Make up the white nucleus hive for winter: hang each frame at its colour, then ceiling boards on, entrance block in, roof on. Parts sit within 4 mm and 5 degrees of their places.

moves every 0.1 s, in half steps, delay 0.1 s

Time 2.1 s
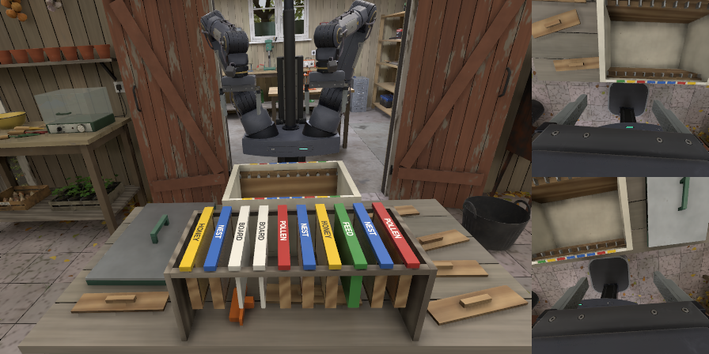C526 R477564504500600500400500509110e449489571 L549563494500600500400500509110e591489554

B566492512
B561493511
B555494510
B544495508
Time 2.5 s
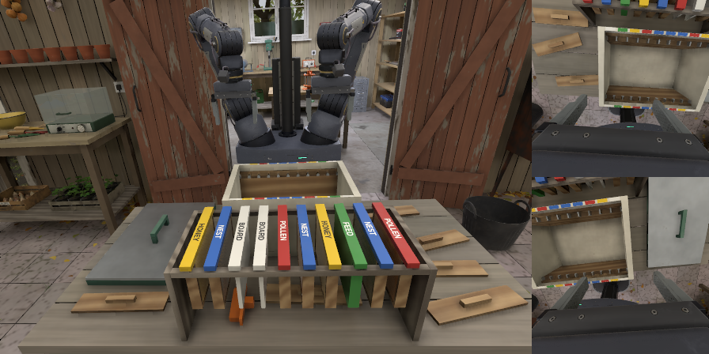C526 R474564472500600500400500506110e445489543 L547564465500600500400500505110e588489530

B531496505
B518498503
hold
hold
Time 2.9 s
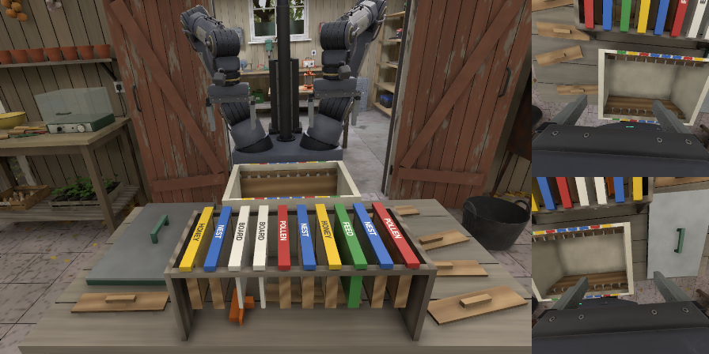C526 R474564457500600500400500504110e443489528 L546564451500600500400500504110e586489518

hold
hold
hold
hold
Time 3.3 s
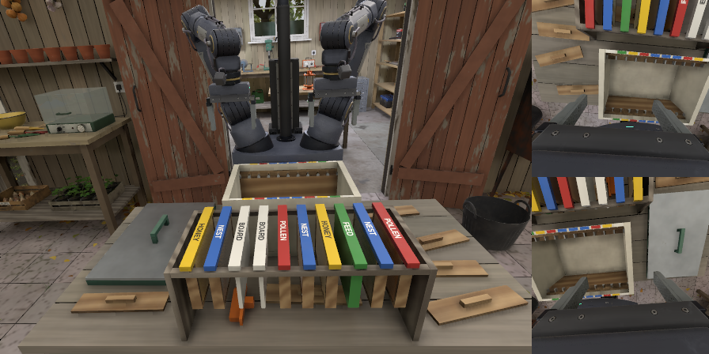C526 R474564458500600500400500504110e443489527 L547563452500600500400500504110e586489517

hold
hold
R487502503498500500500 L491504494498500500460
R471508504496500499500 L479512483496500501460
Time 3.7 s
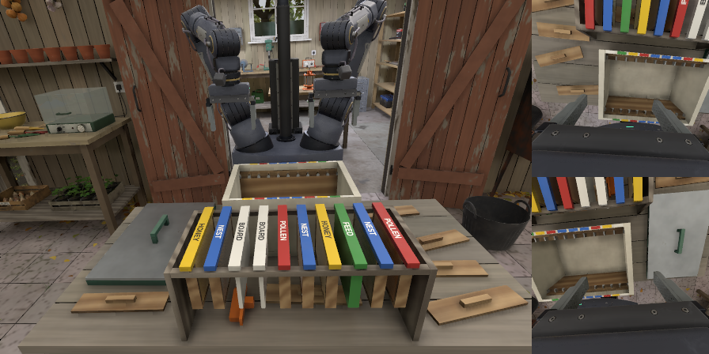C526 R474564457500600500400500504110e443489527 L547564451500600500400500504110e586489517

R440516504494500501500 L458524467492500500460
R417524508489500502500 L440534453488500500500
R398528510487500502500 L426544442484500501460
R388530510485500501500 L419548437482500500460
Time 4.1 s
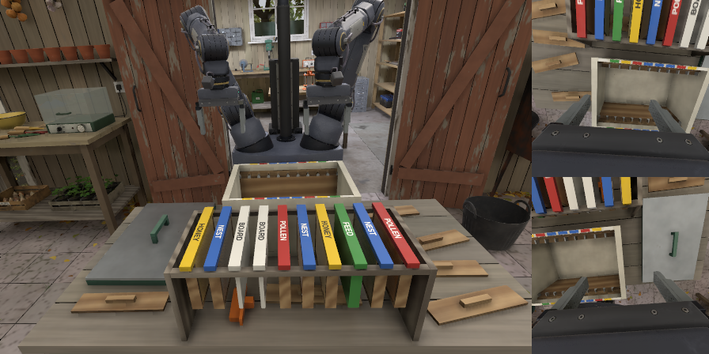C526 R466567457500600497400500504110e441489532 L541567446500600497400500504098e581490511

R386532509485500501500 L417548434481500502463
R388532510485500501500 L417548434481500502500
R386532509485500501500 L418548430481500502500
R390530508485500501500 L418546432482500500500
